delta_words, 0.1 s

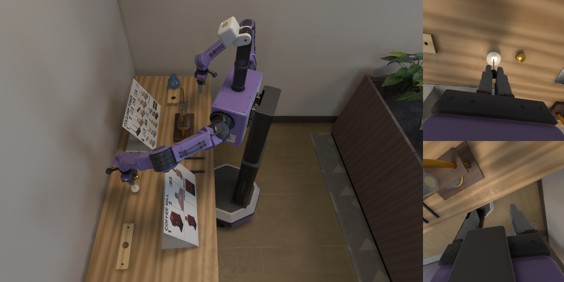R -22 1134 1302, 0 100 0, 25 0 97, 71. L -393 1263 664, 0 100 0, 1 0 100, 12. Base. Camera 2109, 3 80 60, 100 -4 0

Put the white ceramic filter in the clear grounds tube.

R right 0 L right 12 up 41 away 36 cw 1 close 12 B500500500
